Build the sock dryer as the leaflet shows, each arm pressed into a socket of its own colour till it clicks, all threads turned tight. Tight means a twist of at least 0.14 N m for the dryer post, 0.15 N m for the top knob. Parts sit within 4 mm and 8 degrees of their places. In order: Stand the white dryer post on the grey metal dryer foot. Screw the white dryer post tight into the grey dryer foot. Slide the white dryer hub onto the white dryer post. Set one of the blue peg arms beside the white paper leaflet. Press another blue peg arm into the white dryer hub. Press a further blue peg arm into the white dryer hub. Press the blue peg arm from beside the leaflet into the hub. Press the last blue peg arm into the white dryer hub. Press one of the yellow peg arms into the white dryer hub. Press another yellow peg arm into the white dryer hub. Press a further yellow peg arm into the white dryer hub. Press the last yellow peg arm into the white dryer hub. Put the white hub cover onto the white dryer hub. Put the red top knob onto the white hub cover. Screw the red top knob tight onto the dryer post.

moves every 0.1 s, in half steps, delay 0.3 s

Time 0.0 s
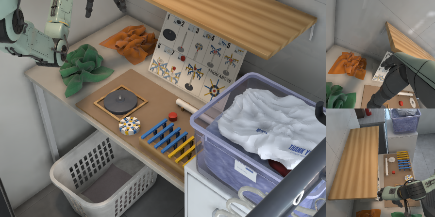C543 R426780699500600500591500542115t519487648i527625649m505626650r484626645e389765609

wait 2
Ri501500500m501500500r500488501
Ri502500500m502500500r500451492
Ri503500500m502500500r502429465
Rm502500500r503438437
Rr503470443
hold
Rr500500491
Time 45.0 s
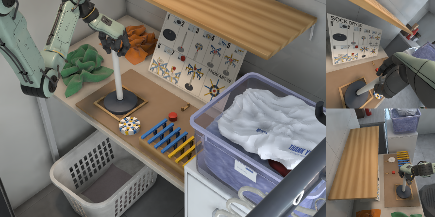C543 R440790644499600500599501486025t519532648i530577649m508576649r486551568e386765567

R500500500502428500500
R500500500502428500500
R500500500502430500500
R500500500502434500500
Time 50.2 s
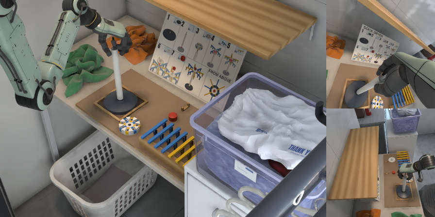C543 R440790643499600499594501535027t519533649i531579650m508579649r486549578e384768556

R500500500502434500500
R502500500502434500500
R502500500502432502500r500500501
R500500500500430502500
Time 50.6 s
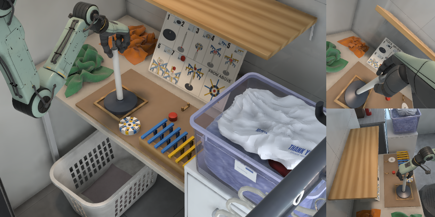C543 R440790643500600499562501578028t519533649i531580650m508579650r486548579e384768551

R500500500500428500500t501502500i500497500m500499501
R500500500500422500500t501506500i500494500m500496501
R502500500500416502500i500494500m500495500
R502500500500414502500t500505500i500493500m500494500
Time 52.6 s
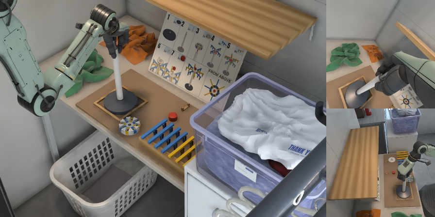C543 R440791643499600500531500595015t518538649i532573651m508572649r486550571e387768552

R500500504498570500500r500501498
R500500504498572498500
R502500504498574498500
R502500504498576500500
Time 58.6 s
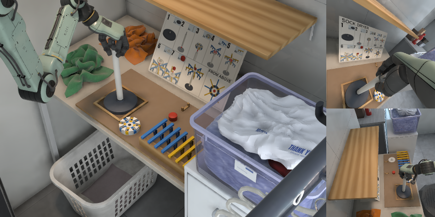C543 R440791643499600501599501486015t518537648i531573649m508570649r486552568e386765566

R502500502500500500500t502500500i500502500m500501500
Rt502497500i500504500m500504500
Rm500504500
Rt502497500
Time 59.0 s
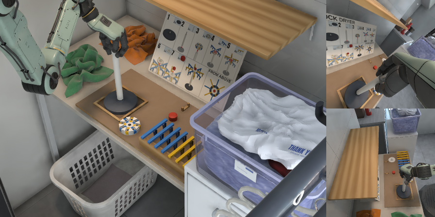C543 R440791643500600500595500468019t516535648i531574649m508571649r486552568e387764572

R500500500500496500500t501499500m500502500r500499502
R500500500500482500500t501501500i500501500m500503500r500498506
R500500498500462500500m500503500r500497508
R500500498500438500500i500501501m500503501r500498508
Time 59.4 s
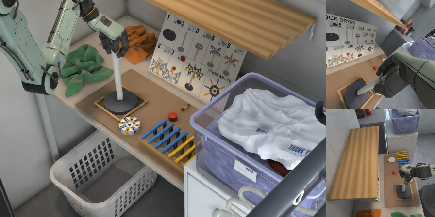C543 R440791644500600500595500468026t518532648i531578649m508575649r486552568e387764572

R500500498500422500500r500499506
R500500498502420500500r500500503
R500500500502424500500
R500500500502428500500
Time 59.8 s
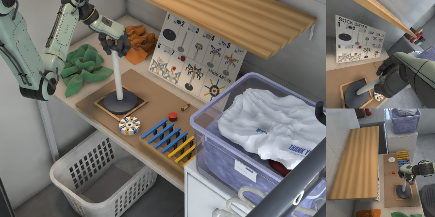C543 R440791644500600500600500497027t519533648i531579650m508579649r487549576e385766565

R500500500502430500500
R500500500502432500500
R500498500502434500500
R500500500502434502500r500500501
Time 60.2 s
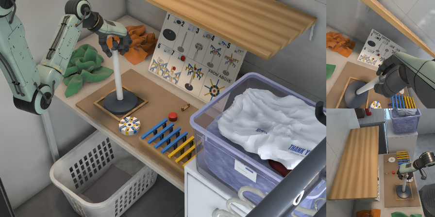C543 R440791643500600499581501558028t519533648i531579650m508579650r487549579e383768551

R500500500500432502500
R500500500500430500500
R502500500502430500500
R502500500500428502500t500501501i500496500m500497500
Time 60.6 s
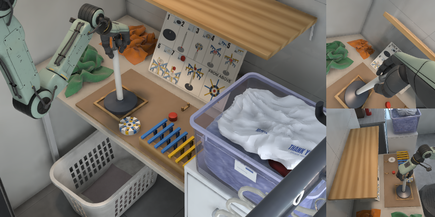C543 R440791643500600500548500588027t519533648i531579650m508579650r487549579e385768551

R500500500500422502500t500504501i500494500m500495500
R500500500500418502500t500504500i500493500m500495500
R502500500500414502500t500506500i500493500m500495500
R502500500498416500500t500501500i499498500m500495500
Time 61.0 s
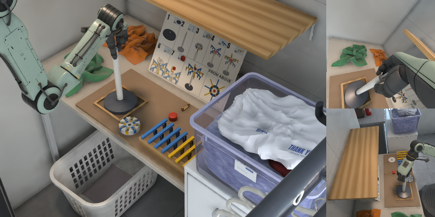C543 R440791643500600500495500600027t519533648i531578650m508579650r486549579e392767556

R502500500498436500500i499499499m500495500
R500500500498462502500t500503499i499495498m500499499
R500500498498496502500t500511497i499491497m500498498r500500499
R500500498498530500500t501517495i498488497m500496497r500500496
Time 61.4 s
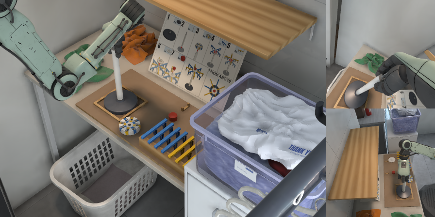C543 R440791644500600501437500577018t520536649i532574651m508573650r486549579e405762567

R500500498500562500500m500495498
R500500498500582500500t503518495i498487497m500494498r500500496
R500500498500588500500t504520494i498487496m500493497r500500497
R500500500500584498500i498486496m500492497r500500497
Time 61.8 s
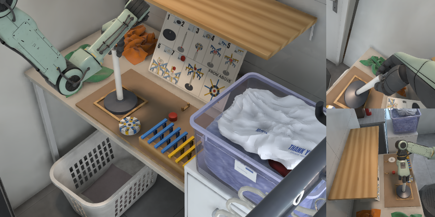C543 R440791644500600500432500574016t518537649i531573651m508572649r486549578e406761568

R500500500500580498500r500501497
R498500500500576498500t504521494r500501497
R498500500500572498500
R500500500498568500500t505521494m499493497r500501497
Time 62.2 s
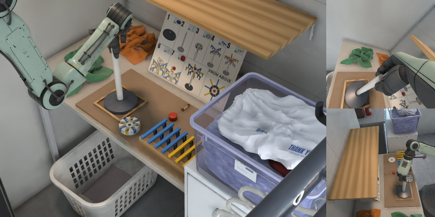C543 R440791643499600500489500599015t518538649i532572651m508571649r487549573e394766557

R500500502498568500500
R500500502500568498500
R500500502500568498500m500494497r500501498
R500500502498568500500
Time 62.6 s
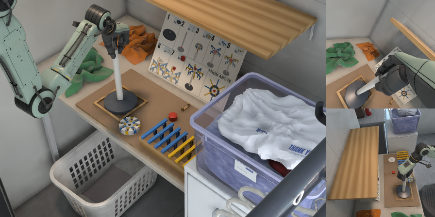C543 R440791643499600500544500590015t518537649i532572651m508571649r486550570e385768551

R500500502498568500500
R500500502498572500500
R500500502498572500500t505516495i497491497m500496498
R500500504498558500500t502506499i499497499m500499499
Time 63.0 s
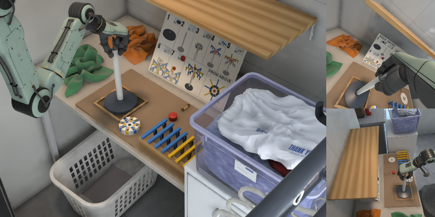C543 R440791643499600501583500556015t518537649i532571651m508570649r486551568e383768552

R502500504498540500500t500499500i500501500m500501500
R502500502498522500500
Rt501500500i500501500m500501500
R500500502t501500500i500502500m500501500
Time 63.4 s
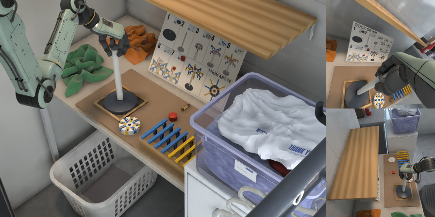C543 R440791643500600501600500509016t518536649i532571651m508570649r486551567e385767560

Rt502499500i500504500m500503500
Rt502496499i500508499m500507500r500499504
Rt503495499i499507499m500507500r500499506
Rt502497499r500499506
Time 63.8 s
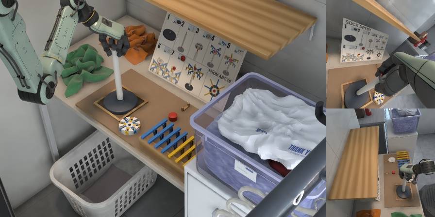C543 R440791643500600501600500499020t517534649i532573651m508572649r486551567e385766563

R500500500500498500500t501501500i499501500r500499507
R500500500500484500500t500503500r500499506
R500502500500468502500r500498505
R500502498500448502500r500499503
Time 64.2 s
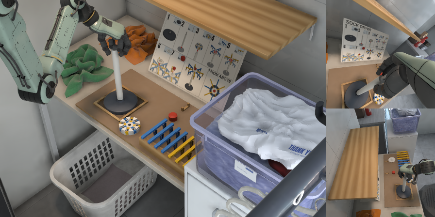C543 R440791644500600500600500499031t519529648i531580650m508579649r486550573e385766564

R500500498500432500500
R500498498502428500500
R500498498502430500500
R500500500502432500500
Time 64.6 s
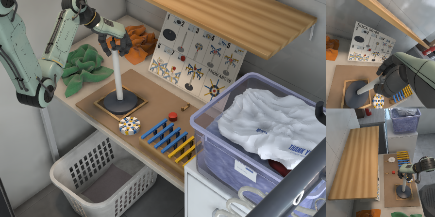C543 R440791644499600500597501523029t520532649i531580650m508579649r487548579e384767558

R500500500502434500500
R500500500502436500500
R500500500502436500500t500501500i500497500m500499501
R500500500500434500500t500504500i500494500m500496500
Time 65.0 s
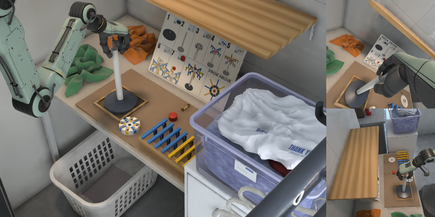C543 R440791643499600499572501570029t520532649i531580650m508580649r487548580e384768551

R500500500500430500500
R502500500500428502500t500504500i500494500m500495500
R502500500500432502500t500499500i500494500m500495500
R502500500500448500500i500499500
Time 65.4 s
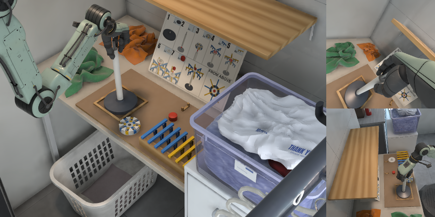C543 R440791644500600500529500596026t520533649i531577650m508578650r487548580e387768552

R500500500500468500500m500495500
R500500498500502502500m500495500
R500500498500534502500t500501500i499497499m500501500
R498500498498556500500t500510498i499493498m500497498r500500499
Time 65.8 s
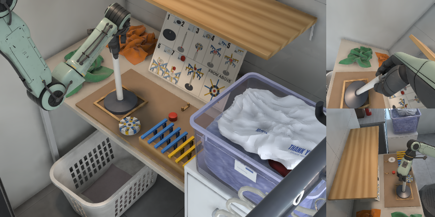C543 R440791644500600500481500598020t520534649i531573651m508572650r487548580e395766558

R498500498498570500500t501518495i498489497m499493496r500500496
R500500500500574500500t502525492i498486495m499488494
R500500500500570498500t503524492r500500496
R500500500500568498500t505524492i498486495m500488494r500500497
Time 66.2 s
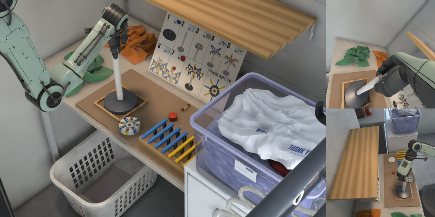C543 R440791644499600500500500600018t520535649i531573650m508572650r487548579e392767556

R500500500500568498500t506521493i497488496m500489495r500500497
R502498500500562498500t507516496i498491498m500491497r500501497
R502498500500548500500t509517495i497492497r500501497
R502500498500534500500t510520494i497491496m499489495r500501497
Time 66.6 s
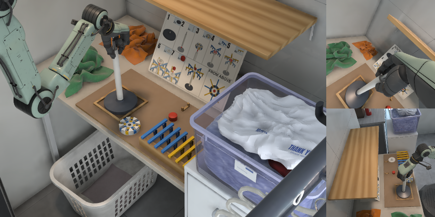C543 R440791644499600500551501586014t516537648i532570650m508571649r487548575e384768550

R502500498500518500500t512523493i497490496m499487494r500501497
Rt512525492i497489496r500501497
Rt513525492r500501498
Ri497488496r500501498
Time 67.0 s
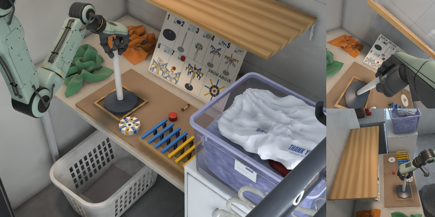C543 R440791644500600501580500560015t514537648i531570650m509571650r487550570e383768551

R500498500498508500500t513525492m498487494r500501499
R500498500498526500500
R502500500500540500500
R500498498500546500500t515525492
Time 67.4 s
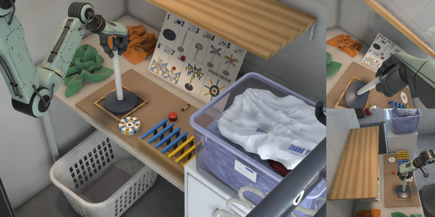C543 R440791644499600501580500560015t515537648i531570650m509571650r486551568e383768551

R500498498498540500500
R502498498498524500500t518525492
hold
hold
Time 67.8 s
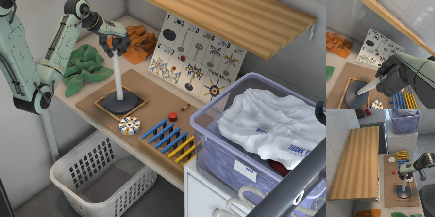C543 R440791644499600501592500538013t513537648i531569650m507571650r486551567e384768555

Rt520525491i497488495
R500498500500500500500t513517496i498492497m500492497
R500498500500494500500t503504499i499498499m500498499
R500498500500492500500t500499500i500501500m500501500
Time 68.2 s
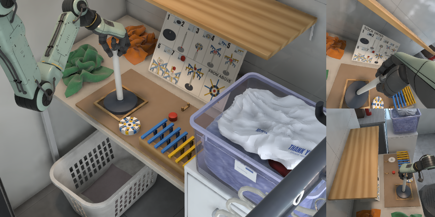C543 R440791644500600500596500529013t513537648i531569650m507570649r486551567e384767557

hold
R500500500t500499500m500501500
Ri500501500m500501500
Rt501497500i500503500m500504500
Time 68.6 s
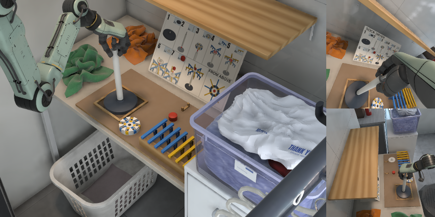C543 R440791644500600500594500533016t513536648i531571650m507571650r486551567e384768556

Rt504493500i500511500m500509500r500498504
Rt506494501i499509500r500499506
Rt505498501m501505500r500499506
R500496500m501502500r500499507
R500482500t502498500i500503500m501504500r500499506
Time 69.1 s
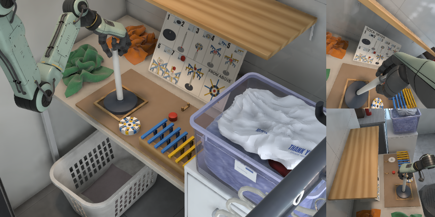C543 R440791644500600500594500533024t513532648i531575650m507575650r487551568e384768556

R500464500t501494500i500507500m500508500r500499505
R500450500t501490500i500510500m500510500
R502452494t500489500i500511500m500511500
R507478480t500489500i500511500m500511500r500500501
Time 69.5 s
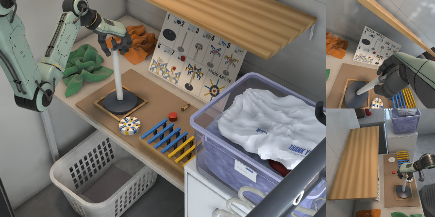C543 R440789644500600500594500533033t518529649i530582650m508581650r487549577e384767556

R510516465t500489500i500511500m500511500
R516558449500502500500t500488500i500511500m500511500
R518590437500506500500t501488500i500511500m500511500
R519608431500508500500t500488500i500511500m500511500
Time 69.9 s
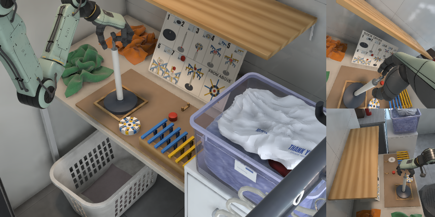C543 R441781642500600500594500533058t519517649i531594650m508594650r487549579e385767559

R521616431500508500500t500489500i500511500m500511500
R521622431500510498500t500493500
R519622433500510498500
R516622439500508498500
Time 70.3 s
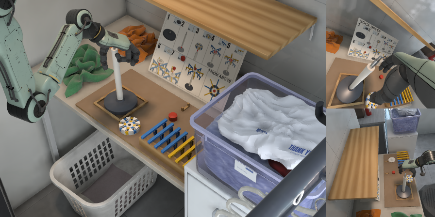C543 R445802627499600500596501529090t519501649i531610650m508610650r487549580e377769540

R516616445500508498500
R513600457
R508580472
R503554486500502498500
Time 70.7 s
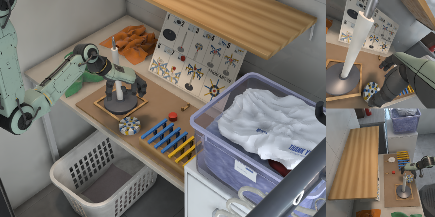C543 R449825615499600500597501524100t519496649i531616650m508615650r487549580e372768533

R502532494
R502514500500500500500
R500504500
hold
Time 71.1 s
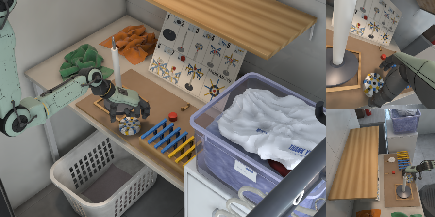C543 R451843608499600500598501521100t519496649i531616650m508615650r487549580e370768531

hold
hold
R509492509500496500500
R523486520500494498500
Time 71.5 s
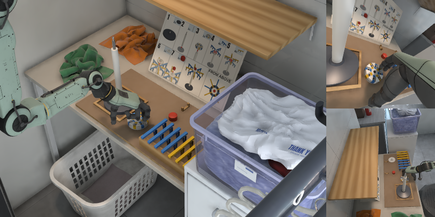C543 R451845608499600500598501521100t519496649i531616650m508615650r487549580e370768532

R534486528500490498500
R538492531500488500500
R525504520500492500500
R509514509
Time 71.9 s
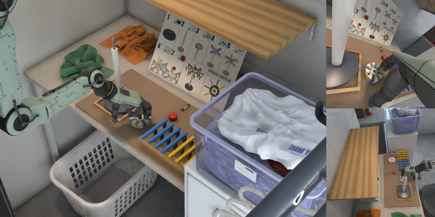C543 R453843610500600500597500523100t519496649i531616650m508615650r487549580e371768533

hold
hold
hold
hold
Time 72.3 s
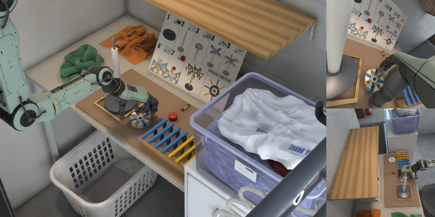C543 R459844614500600500596500529100t519496649i531616650m508615650r487549580e375769538

R506496504
R511492511
R513494513
R513498511500498500500
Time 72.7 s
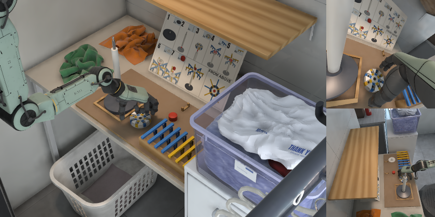C543 R459844614500600500596500529100t519496649i531616650m508615650r487549580e375769538

R510506507
R502510504
R498508500
hold
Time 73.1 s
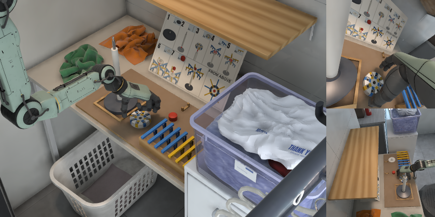C543 R461843617500600500596500530100t519496649i531616650m508615650r487549580e377769541

hold
R500500500
hold
hold
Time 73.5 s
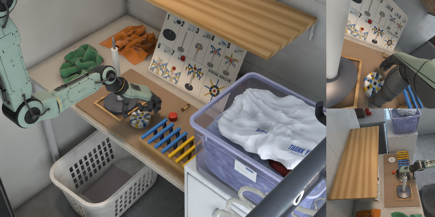C543 R462845617500600500595500530100t519496649i531616650m508615650r487549580e378769541

R500506500
R500522500
R500536500500502500500t500501500m500498500
R500536500t500504500i500496500m500495500
R500528502
R500514500t500504500m500495500
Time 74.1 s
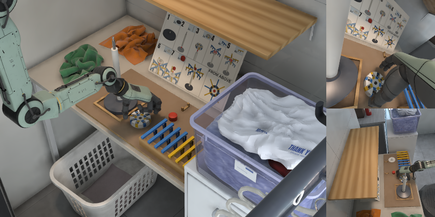C543 R462847617500600500595500530100t519496649i531616650m508615650r487549580e378769542

Rt500503500i500497500m500495500
R500500500t500503500i500496500m500495500
Rt500503500m500495500
Rt500503500i500496500m500495500
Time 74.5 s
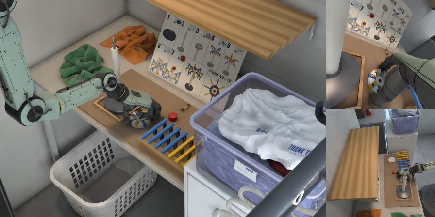C543 R462853617500600500596500529092t520500649i531612650m508611650r487549580e380769543

Rt500499500i500496500m500495500
Rm500495500
Ri500496500m500500499
Rt500499500i500496500m500501500
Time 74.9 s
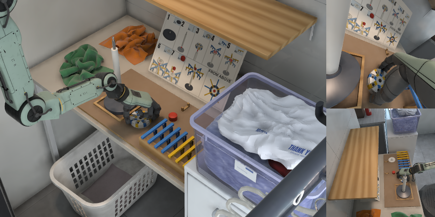C543 R462853617500600500596500529083t520504649i531607650m508604650r487549580e380769543

Rt500499500
Ri500496500
Ri500496500
Rt500499500i500501500
Rt500506501i500499500m500497500r500500499
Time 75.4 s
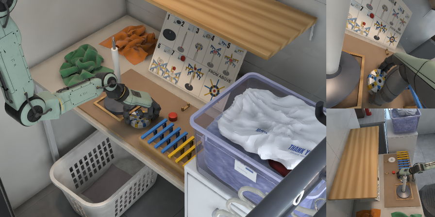C543 R462853617500600500596500529082t519501649i531602650m508604650r487549580e380769543

Rt501514500i500495499m500493499r500500496
R500498500t501521500i499491499m500490498
R500486500m500492499r500500496
R500466500t500519500i499489500m500490499r500500497
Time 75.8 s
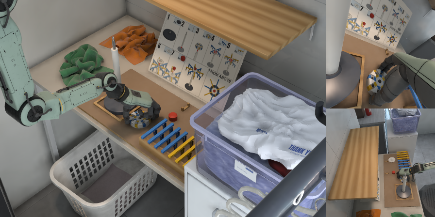C543 R462853617500600500596500529080t519502649i531601650m508602650r487549579e380769543

R500436500r500500497
R500408502500498500500r500500497
R496386506500496502500r500501497
R493370510500496502500
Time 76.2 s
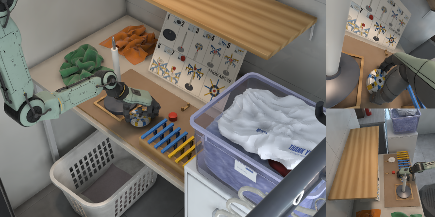C543 R462848617500600500596500529077t520504649i531600650m508601650r487549574e378769541

R491364515500496500500r500501497
R487364519498494500500
R482366523498494502500t501520500r500501497
R480366529500494502500
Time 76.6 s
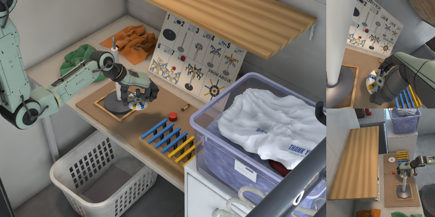C543 R461825618500600501595500531077t519504649i531600650m508600650r487550571e377769540

R476368534500494502500
R469372540498494502500
R463376548498494500500
R458384555
